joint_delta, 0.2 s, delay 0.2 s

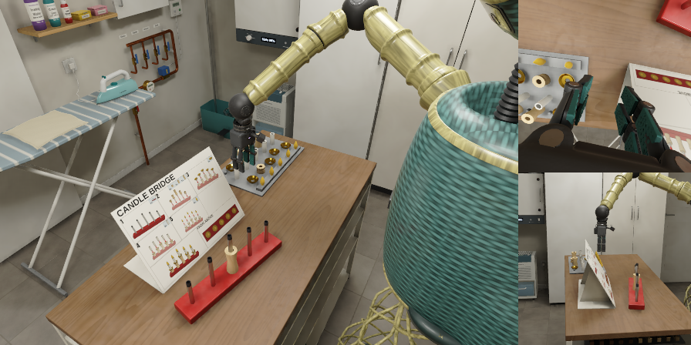R joints 118 32 42 103 -71 -55 64, 745 -172 193, 0 0 -100, 16 99 0, 48. Torso joints 804. Base. Camera 142 716 947, 42 -69 -60, -86 -51 -1

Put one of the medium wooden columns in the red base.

R466537493408514484377500 B500500500
